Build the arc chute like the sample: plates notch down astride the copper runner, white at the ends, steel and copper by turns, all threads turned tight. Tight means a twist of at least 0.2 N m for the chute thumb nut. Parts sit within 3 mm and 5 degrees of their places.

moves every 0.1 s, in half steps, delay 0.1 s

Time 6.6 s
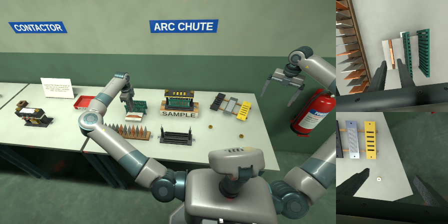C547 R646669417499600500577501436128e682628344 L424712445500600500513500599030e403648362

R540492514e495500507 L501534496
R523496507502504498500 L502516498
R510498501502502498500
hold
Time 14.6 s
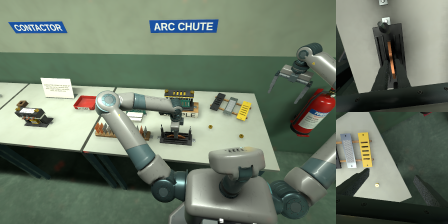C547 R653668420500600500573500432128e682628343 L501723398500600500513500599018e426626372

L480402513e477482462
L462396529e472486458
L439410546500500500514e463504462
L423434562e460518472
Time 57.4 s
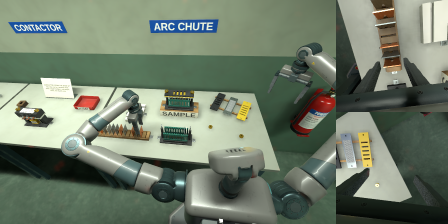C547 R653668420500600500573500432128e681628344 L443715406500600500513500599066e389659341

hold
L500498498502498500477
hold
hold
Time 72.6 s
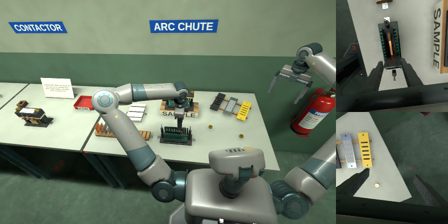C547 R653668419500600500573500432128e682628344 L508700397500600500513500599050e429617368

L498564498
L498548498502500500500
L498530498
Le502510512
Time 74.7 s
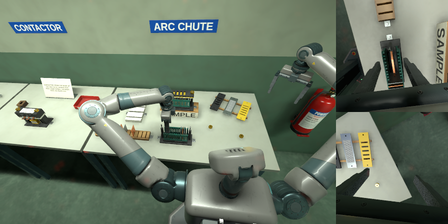C547 R653668419500600500573500432128e682628344 L484704400501600500513500599066e408632357

L373496514
L372496516
L372496516
L370494516e452570457
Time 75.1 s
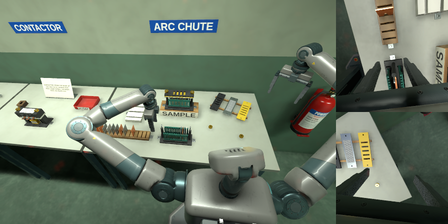C547 R653668419500600500573500432128e682628344 L462703403501600500513500599066e396645346

L372494516
L376496517
L385500514
L409514511
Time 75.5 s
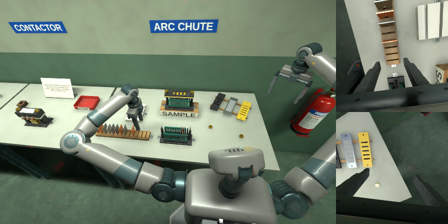C547 R653668419500600500573500432128e682628344 L439703406501600500513500599066e389656339

L436528507
L467534503
L488528500
L498516500
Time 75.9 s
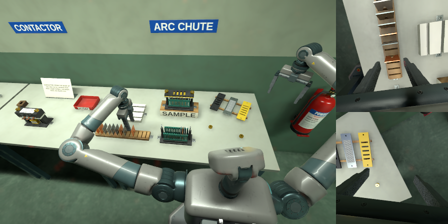C547 R653668420500600500573500432128e682628344 L429708408500600500513500599066e387662337

hold
hold
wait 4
L503498496
hold
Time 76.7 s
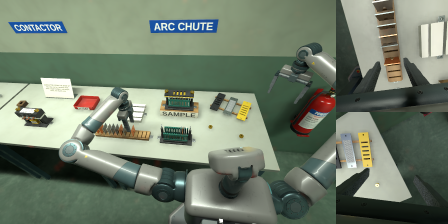C547 R653668419500600500573500432128e682628344 L429709408500600500513500599066e387662337

hold
L502496498
hold
hold
L500512498
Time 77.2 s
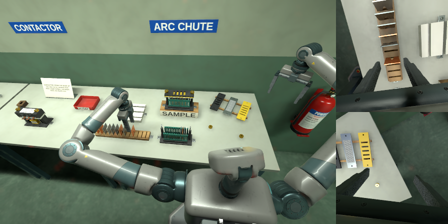C547 R653668419500600500573500432128e682628344 L429709408500600500513500599066e387662337

L500526498
L500532498
L500528498
hold
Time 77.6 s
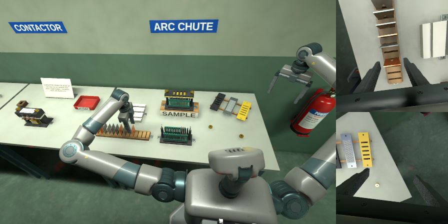C547 R653668420500600500573500432128e682628344 L429714408500600500513500599066e386664336

L503506496
hold
L502498498500500500477
L500498498
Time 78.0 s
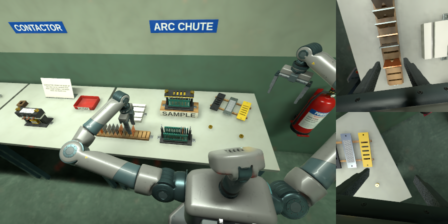C547 R653668419500600500573500432128e682628344 L429715408500600500513500599050e386665336

hold
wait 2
L500488498500500500490
L500478498
L502468498
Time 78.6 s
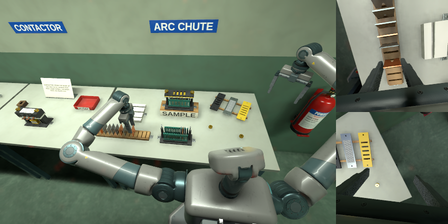C547 R653668420500600500573500432128e682628344 L429715408500600500513500599050e386664336

L503464496
L503452496e507482509
L507438497
L521414497
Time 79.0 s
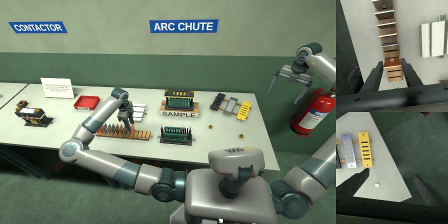C547 R653668419500600500573500432128e682628344 L429708408500600500513500599050e387661337

L537398493
L566396489
L589408484
L610430481e544418531
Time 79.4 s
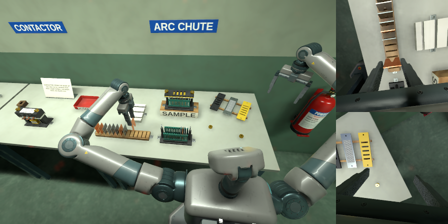C547 R653668419500600500573500432128e681628344 L437691407500600500513500599050e392648340

L620448479e548424535
L626460478
L628462480
L630464480
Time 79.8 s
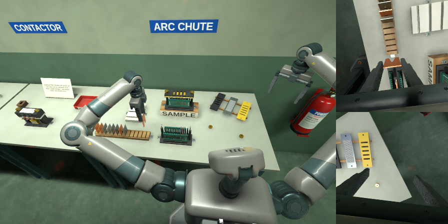C547 R653668420500600500573500432128e681628344 L458682404499600500513500599050e401634346

L630464478
L630466478e576428537
L628468480
L628480480
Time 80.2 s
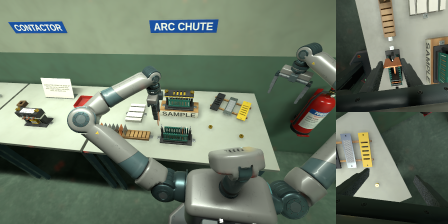C547 R653668419500600500573500432128e682628344 L481676401499600500513500599050e415619352

L624500481
L605536483
L577570487
L544586492
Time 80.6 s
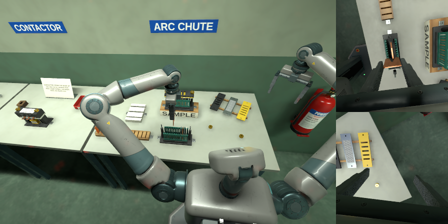C547 R653668419500600500573500432128e681628344 L501678398499600500513500599050e428611358

L519582497e503522535
L504562499
L498542498
L498522498
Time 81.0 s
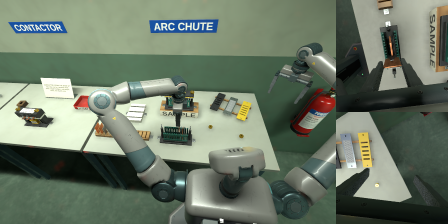C547 R653668420500600500573500432128e682628344 L505691398500600500513500599050e428614363

hold
hold
hold
hold
hold
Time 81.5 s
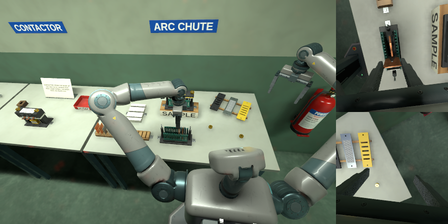C547 R653668419500600500573500432128e682628343 L505693398500600500513500599050e428615363

L498498498
hold
L496498497
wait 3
L500500498
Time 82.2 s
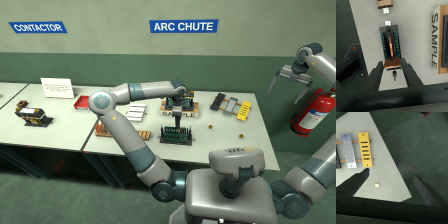C547 R653668419500600500573500432128e682628344 L505693398500600500513500599050e428615363

L500502498
L500510498
L500520498
L498542498
L498560498
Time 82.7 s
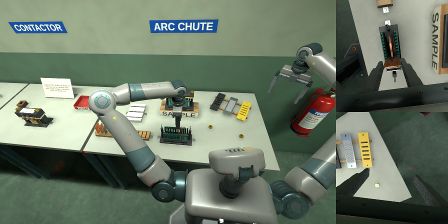C547 R653668419500600500573500432128e682628344 L505696398500600500513500599050e428616364

L498568498
L498564498
L498548498
L500528498
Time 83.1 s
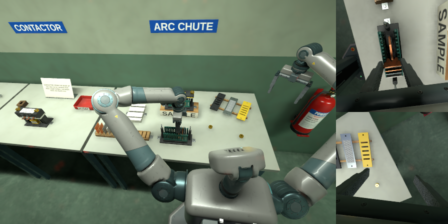C547 R653668420500600500573500432128e682628344 L505708398500600500513500599050e428619368

L500512498
hold
L498500498
hold
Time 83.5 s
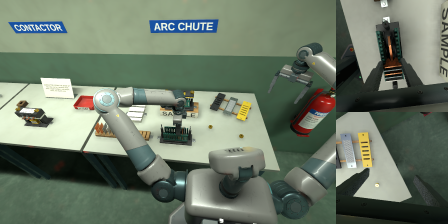C547 R653668419500600500573500432128e682628343 L505710398500600500513500599050e429619369

hold
L498500498500500500510
hold
hold
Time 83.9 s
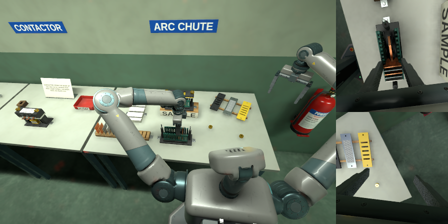C547 R653668419500600500573500432128e682628344 L505710398500600500513500599060e428619369

hold
L500490498
L500474498e500498498
L482464501500500500506e484504488
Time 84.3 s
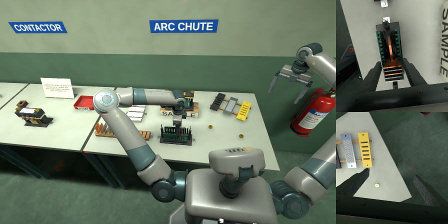C547 R653668419500600500573500432128e682628344 L505710398500600500513500599060e428619368

L451466505e455518473
L416476510e431534462
L391488513e414550453
L377496515e410562449
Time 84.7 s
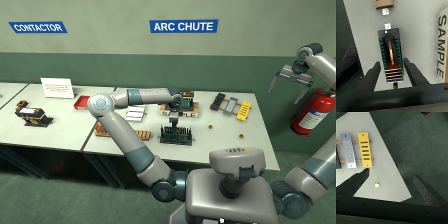C547 R653668419500600500573500432128e682628343 L496704399500600500513500599066e418624362

L372500516e413568447
L372498516e421570446
L374498516e429568447
L374498516e436570451
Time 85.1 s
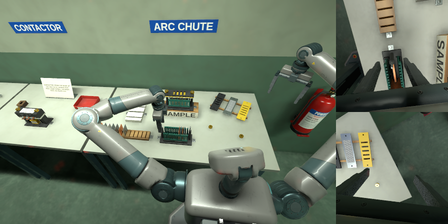C547 R653668419500600500573500432128e682628344 L473704402501600500513500599066e402637351

L374500516e444570454
L372500516e450570456
L372500516e457568460
L374498516
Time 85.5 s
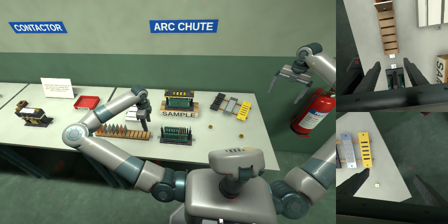C547 R653668419500600500573500432128e682628344 L451704405501600500513500599066e392650342

L375498514
L377498515
L381498515
L397504514
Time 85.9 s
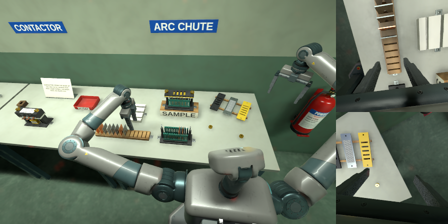C547 R653668419500600500573500432128e682628344 L429705408501600500513500599066e387660336

L418512510
L447520507
L473524502
L492518499
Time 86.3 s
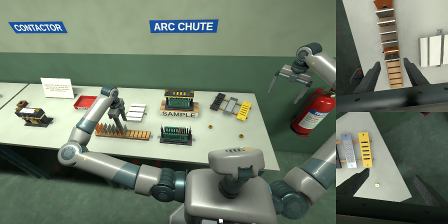C547 R653668419500600500573500432128e682628344 L415707410501600500513500599066e385665334

L500510498
hold
hold
hold
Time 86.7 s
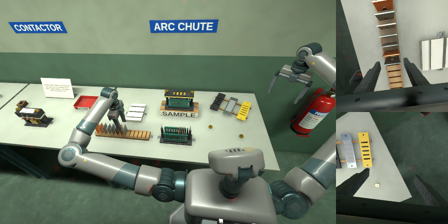C547 R653668419500600500573500432128e682628344 L415710410500600500513500599066e385666334

hold
hold
hold
L502496498
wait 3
L503512496
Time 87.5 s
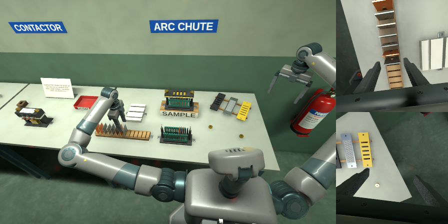C547 R653668420500600500573500432128e682628344 L415709410500600500513500599066e385666334

L503524496
L501532496
L500526498
L500516498
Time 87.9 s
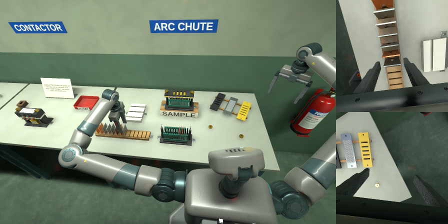C547 R653668420500600500573500432128e682628344 L415714410500600500513500599066e385669333

hold
hold
L502498498500502500477
hold
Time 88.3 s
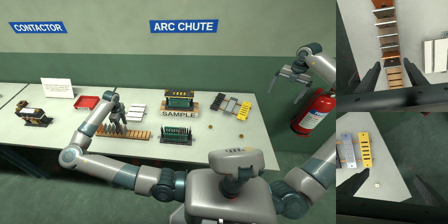C547 R653668419500600500573500432128e682628344 L415715410500600500513500599055e385669333

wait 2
L501496496
L501488496
L500478498500500500490
L502468498
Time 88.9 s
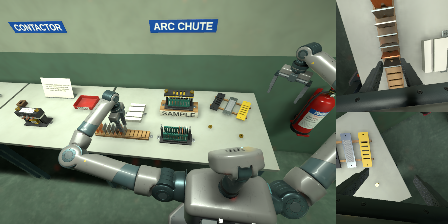C547 R653668420500600500573500432128e682628344 L415715410500600500514500599050e385668333

L502464498
L503454496
L507440497e508472511
L523418493
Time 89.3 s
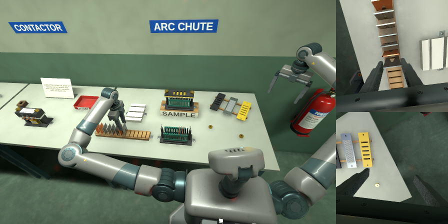C547 R653668420500600500573500432128e682628344 L415708410500600500514500599050e386665334

L546406492
L576408489
L599424484e532408515
L616442480
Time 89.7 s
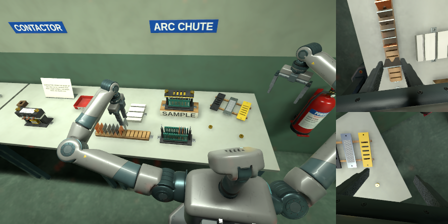C547 R653668419500600500573500432128e681628344 L424693409500600500514500599050e390652337

L622454479
L626462478
L626464480
L626464480
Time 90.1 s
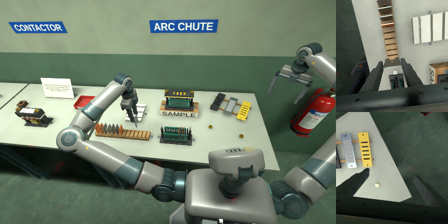C547 R653668419500600500573500432128e681628344 L445685406499600500514500599050e397637341

L626464480e556426530
L628464478e562428533
L628464478
L628464480
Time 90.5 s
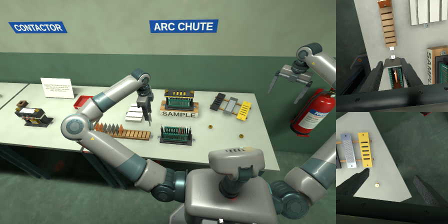C547 R653668419500600500573500432128e681628344 L467679403499600500514500599050e408623346

L626466480500498498500e576438537
L626480480e577446541
L622502481
L601540484
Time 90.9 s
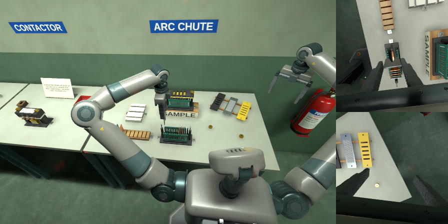C547 R653668419500600500573500432128e681628344 L490674399499600500513500599050e422612352

L572572488
L540584492
L517580496
L504560499
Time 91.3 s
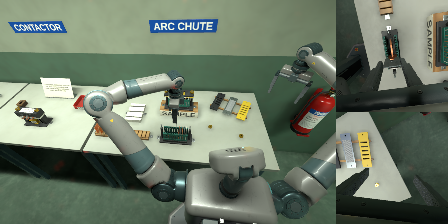C547 R653668420500600500573500432128e682628344 L502686398499600500513500599050e428611358

L500540498
L498520498
L499508496
hold
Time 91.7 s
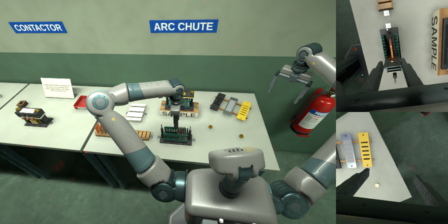C547 R653668419500600500573500432128e682628344 L503693398500600500513500599050e428612360

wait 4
L498498500
hold
hold
L498500498
hold
hold
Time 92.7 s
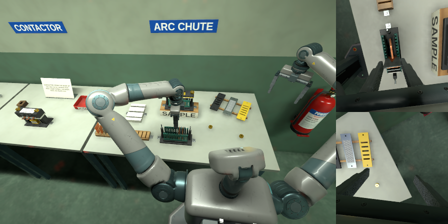C547 R653668419500600500573500432128e682628344 L502693398500600500513500599050e427613360

hold
L498502498502502500500
L498510498
L498520498
L500540498
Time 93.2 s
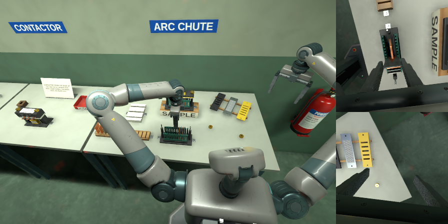C547 R653668419500600500573500432128e682628344 L502695398500600501514499599050e427613360

L498558498e500522528
L500568498
L498566498
L498548498
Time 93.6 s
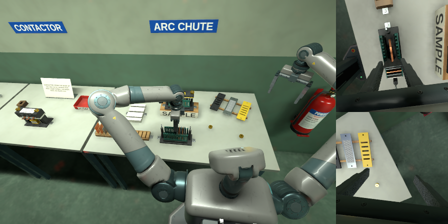C547 R653668420500600500573500432128e682628344 L502705398500600500514500599050e427616364

L500530498
L500512498500500500500
hold
hold
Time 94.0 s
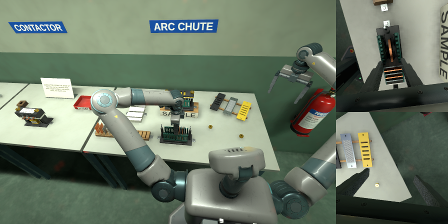C547 R653668419500600500573500432128e682628343 L502710398500600500514500599050e428618366

L498500498500500500510
hold
hold
hold
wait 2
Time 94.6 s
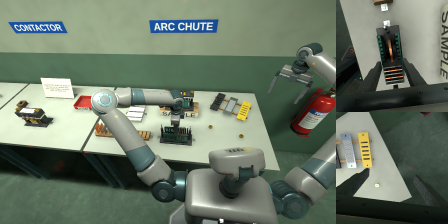C547 R653668419500600500573500432128e682628344 L502711398500600500514500599060e428618366

L500494498
L500480498
L494466499500500500506
L463462503
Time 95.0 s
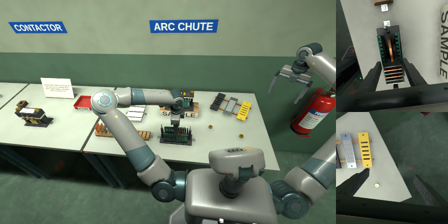C547 R653668420500600500573500432128e682628344 L502708398500600500514500599066e427617365

L426468508
L393480513
L375492514e406566450
L368496518e408576451
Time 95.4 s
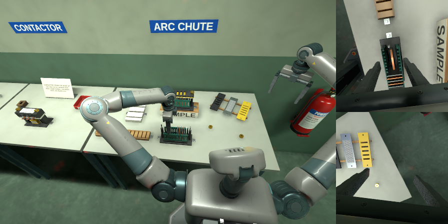C547 R653668419500600500573500432128e682628344 L486704400500600500514500599066e414624356

L368496518
L368496518
L368496518
L368496518
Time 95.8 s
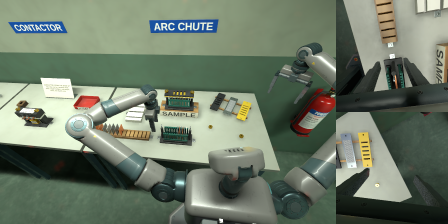C547 R653668419500600500573500432128e682628344 L463703403501600500514500599066e399638346

L368496518
L368496518e455572461
L366496517e462572468
L366496517
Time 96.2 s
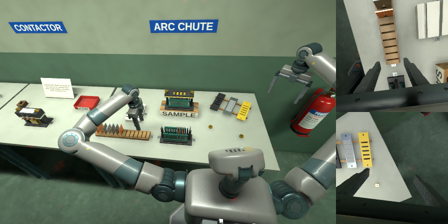C547 R653668419500600500573500432128e682628344 L440703406501600500514500599066e390651338

L368496518
L372496516
L381498515
L403512512
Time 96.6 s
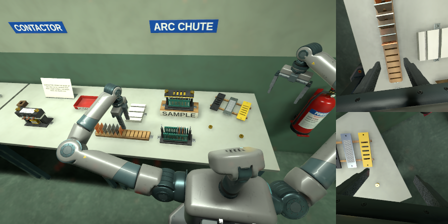C547 R653668419500600500573500432128e682628344 L417703409501600500514500599066e386661334

L430528508
L461534505
L484530500
L498518498
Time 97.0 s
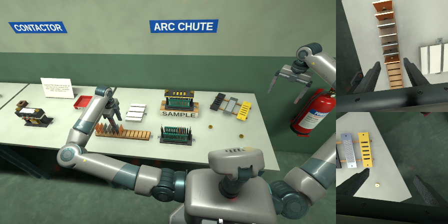C547 R653668420500600500573500432128e682628344 L408708411500600500514500599066e385666332

L502506498
hold
hold
hold
